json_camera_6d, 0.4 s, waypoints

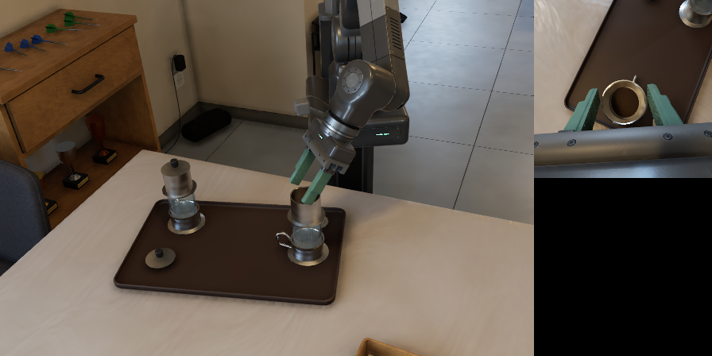R 67 19 1115, -46 81 36, -30 -52 80, 58. Camera 822, -8 -82 -57
{"arm": {"position": [0.067, 0.019, 1.115], "rotation": [-0.835, -0.264, -0.483, -0.296, -0.524, 0.798], "gripper": 0.058}}

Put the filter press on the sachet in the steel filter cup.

{"arm": {"position": [0.074, -0.003, 1.120], "rotation": [-0.831, -0.243, -0.500, -0.324, -0.519, 0.791], "gripper": 0.055}}
